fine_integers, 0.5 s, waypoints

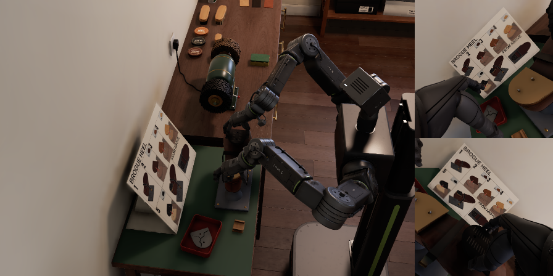R 504 6 218, 0 0 -100, 100 0 0, 62, tips 13 4 105, 20 79 107, 4 79 106, -8 36 47, -18 35 43. L 505 231 221, 0 0 -100, -100 1 0, 81, tips 13 8 104, 20 -87 105, 5 -87 105, -9 -34 55, -18 -33 50. Base. Camera 399 1323 1461, 12 -71 -69, -99 -14 -2
50430,573,21844,22250,22168,-95,6168,1281,435,10477,1987,7863,10700,443,7863,10561,-841,3587,4657,-1825,3479,4259,50484,23112,22079,22104,-22290,60,8060,1256,797,10404,1997,-8705,10504,511,-8663,10530,-865,-3401,5505,-1818,-3264,5009,0,0,0

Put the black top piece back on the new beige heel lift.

50485,13393,21437,22234,22197,-3,4629,1425,4217,9678,1909,6458,10799,441,5539,10236,-850,3607,4628,-1793,3479,4261,50593,35038,24200,22134,-22304,-9,8060,1282,724,10438,1990,-8705,10522,513,-8682,10528,-879,-3414,5441,-1791,-3267,5012,-10,-4,1
